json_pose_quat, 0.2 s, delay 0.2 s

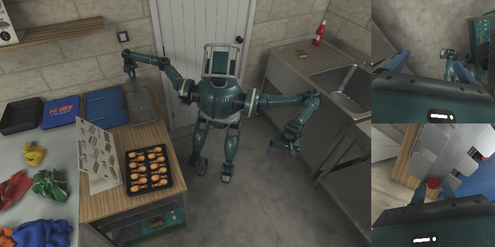R -138 -748 979, 1 0 -100, 99 -12 1, 37. L 351 411 1026, 0 0 -100, 0 -100 0, 110. Base. Camera 1111 195 1998, -63 -26 -73, -32 95 -6
{"right": {"position": [-0.138, -0.748, 0.979], "rotation": [0.003, 0.749, 0.663, 0.003], "gripper": 0.037}, "left": {"position": [0.351, 0.411, 1.026], "rotation": [0.000, 1.000, 0.000, 0.000], "gripper": 0.110}, "base": [0.000, 0.000, 0.000]}

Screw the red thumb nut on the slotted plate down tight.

{"right": {"rotation": [0.003, 0.950, 0.311, 0.002], "gripper": 0.015}}
